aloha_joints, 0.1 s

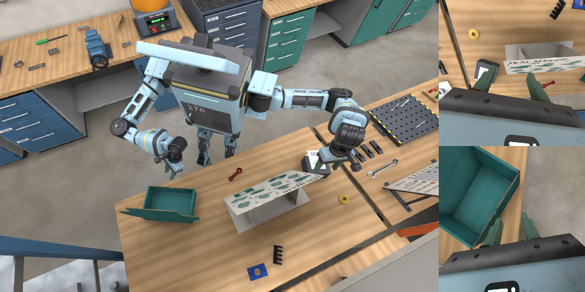R joints 79 22 -85 117 48 -111 117, 405 -94 130, 39 -24 -89, -50 -87 2, 40. L joints 101 109 -65 112 97 -108 31, 233 586 340, 13 4 -99, 45 -89 2, 66. Torso joints 510. Base. Camera 697 330 1151, -45 -20 -87, -34 94 -4
[1.767, 1.904, -1.130, 1.963, 1.699, -1.879, 0.546, 0.60, 1.375, 0.390, -1.479, 2.046, 0.831, -1.937, 2.042, 0.36, 0.510, 0.000, 0.000, 0.000]

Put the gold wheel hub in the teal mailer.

[1.571, 1.998, -1.033, 1.847, 1.724, -1.810, 0.431, 0.63, 1.378, 0.389, -1.477, 2.049, 0.833, -1.941, 2.043, 0.36, 0.508, 0.000, 0.000, 0.000]
